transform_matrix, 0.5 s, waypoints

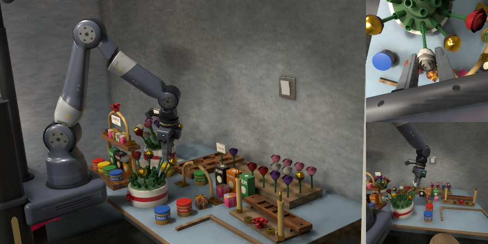R 368 -177 1020, 2 23 -97, 80 58 15, 27. Base. Camera -514 -1550 1557, 56 79 -25, 81 -59 -7
matrix: -0.595 0.804 0.018 0.368 0.784 0.575 0.233 -0.177 0.177 0.152 -0.972 1.020; gripper: 0.027
base: 0.000 0.000 0.000

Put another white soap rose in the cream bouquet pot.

matrix: -0.594 0.804 0.019 0.368 0.785 0.575 0.231 -0.177 0.175 0.152 -0.973 1.017; gripper: 0.023
